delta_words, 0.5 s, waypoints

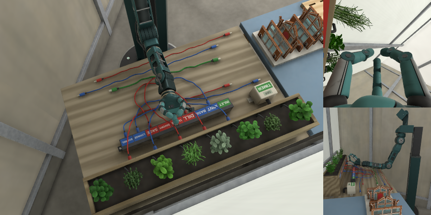R 14 809 283, 13 -71 -69, -17 -70 69, 18, tips 0 -17 152, 15 9 152, -15 9 153. Base. Camera 1057, -4 93 37, 100 4 0

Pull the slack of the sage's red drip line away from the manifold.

R right 23 down 47 away 11 tipaway 18 ccw 5 tipright 42 open 1t500500500i500500501m500500500 B500500500
